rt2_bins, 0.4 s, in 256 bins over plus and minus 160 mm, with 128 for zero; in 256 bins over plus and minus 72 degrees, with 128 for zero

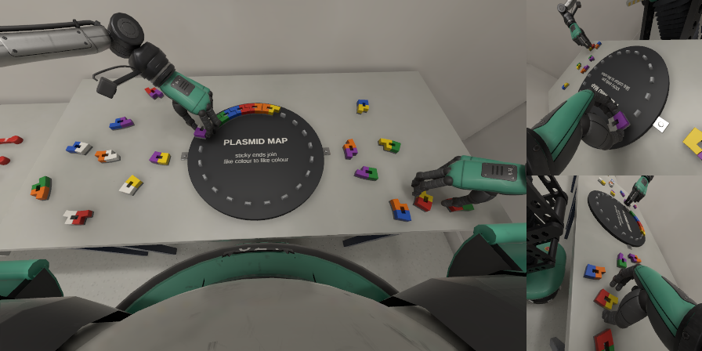R 239 -401 37, 1 0 -100, 54 84 0, 47, tips 15 16 125, 23 78 126, 6 78 125, -10 40 66, -22 39 60. L 446 142 51, 0 0 -100, 38 93 0, 25, tips 15 -27 124, 24 -67 125, 6 -66 125, -10 -42 56, -22 -42 51. Base. Head -2 58. Camera 107 -3 444, 44 -2 -90, -4 -100 0

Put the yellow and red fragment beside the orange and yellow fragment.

0 129 129 121 128 128 129 144 128 130 128 128 126 128 128 127 128 128 128 128 128 128 128 128 128 121 128 128 128 228 128 128 128 128 128 128 128 128 128 128 128 128 128 128 128 128 128 128 128 128
